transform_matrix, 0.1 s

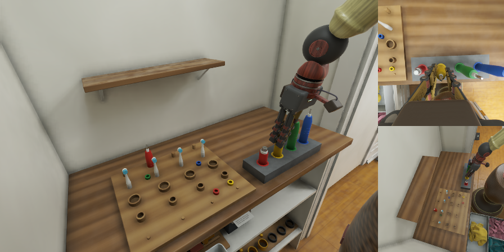R 423 -15 105, 20 -4 -98, -18 -98 1, 24. Base. Camera 220 510 432, 70 -54 -47, -64 -76 -7
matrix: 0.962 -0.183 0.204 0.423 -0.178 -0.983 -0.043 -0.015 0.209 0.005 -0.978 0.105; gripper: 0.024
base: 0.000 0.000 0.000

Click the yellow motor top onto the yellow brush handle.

matrix: 0.961 -0.192 0.200 0.423 -0.188 -0.981 -0.038 -0.015 0.203 -0.001 -0.979 0.102; gripper: 0.000
